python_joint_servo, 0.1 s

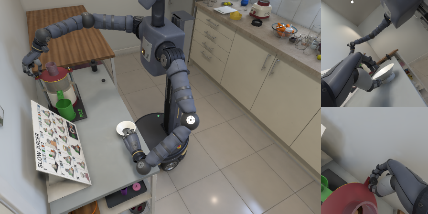R joints 96 24 -92 61 76 -61 33, 740 -141 1012, 0 0 -100, 99 14 0, 19, tips 15 30 124, 24 62 125, 6 66 125, -10 40 66, -21 39 59. L joints 6 57 -22 67 150 -98 -115, 364 340 803, 0 -81 -59, 0 59 -81, 30, tips 15 -24 124, 23 -69 126, 6 -69 125, -10 -40 66, -21 -39 60. Torso joints 655. Base. Camera 560 1032 1718, -34 -63 -69, -90 44 4
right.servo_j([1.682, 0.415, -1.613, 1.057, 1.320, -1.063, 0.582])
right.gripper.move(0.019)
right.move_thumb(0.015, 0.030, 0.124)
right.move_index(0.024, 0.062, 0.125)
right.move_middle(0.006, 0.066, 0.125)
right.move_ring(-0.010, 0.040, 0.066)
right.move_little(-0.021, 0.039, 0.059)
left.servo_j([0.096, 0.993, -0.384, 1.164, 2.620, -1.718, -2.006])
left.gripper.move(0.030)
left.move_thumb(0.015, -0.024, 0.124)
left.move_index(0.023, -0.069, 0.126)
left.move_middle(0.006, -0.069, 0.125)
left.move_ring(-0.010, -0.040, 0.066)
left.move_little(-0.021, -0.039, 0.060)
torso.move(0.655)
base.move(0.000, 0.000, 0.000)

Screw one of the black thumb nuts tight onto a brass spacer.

right.gripper.move(0.003)
right.move_thumb(0.018, 0.053, 0.117)
right.move_index(0.023, 0.053, 0.122)
right.move_middle(0.005, 0.055, 0.121)
right.move_ring(-0.010, 0.040, 0.063)
right.move_little(-0.020, 0.040, 0.056)
left.move_middle(0.006, -0.070, 0.125)
base.move(0.000, 0.000, -0.001)
